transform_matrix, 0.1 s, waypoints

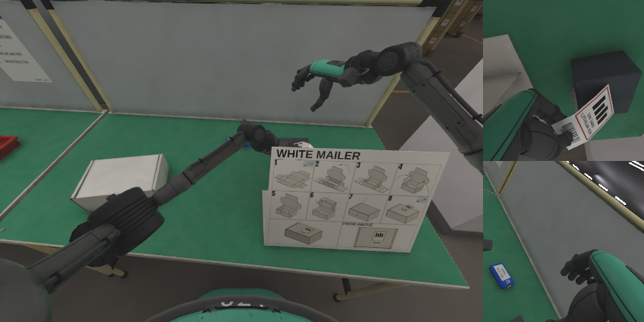R 598 -185 298, 28 19 -94, 77 54 34, 68, tips 15 5 124, 21 88 125, 4 89 125, -12 89 122, -28 91 109. L 537 -196 135, 39 -92 -12, 26 -1 97, 0, tips 16 -42 123, 21 -53 126, 4 -53 125, -12 -47 122, -28 -49 109. Base. Head 0 46. Camera 102 0 577, 66 0 -75, 0 -100 0
right matrix: -0.573 0.769 0.284 0.598 0.819 0.540 0.191 -0.185 -0.007 0.342 -0.940 0.298; gripper: 0.068; thumb: 0.015 0.005 0.124; index: 0.021 0.088 0.125; middle: 0.004 0.089 0.125; ring: -0.012 0.089 0.122; little: -0.028 0.091 0.109
left matrix: 0.885 0.262 0.386 0.537 0.403 -0.013 -0.915 -0.196 -0.234 0.965 -0.117 0.135; gripper: 0.000; thumb: 0.016 -0.042 0.123; index: 0.021 -0.053 0.126; middle: 0.004 -0.053 0.125; ring: -0.012 -0.047 0.122; little: -0.028 -0.049 0.109
base: 0.000 0.000 0.000
head: 0.001 0.799

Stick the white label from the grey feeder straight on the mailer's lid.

right matrix: -0.573 0.769 0.283 0.598 0.820 0.540 0.190 -0.186 -0.006 0.341 -0.940 0.297; middle: 0.004 0.088 0.125; little: -0.028 0.090 0.109
left matrix: 0.894 0.227 0.387 0.530 0.402 -0.019 -0.916 -0.149 -0.201 0.974 -0.108 0.167; thumb: 0.017 -0.055 0.118; index: 0.021 -0.048 0.124; middle: 0.004 -0.048 0.122; little: -0.027 -0.050 0.109
base: -0.001 0.000 0.001
head: 0.003 0.799
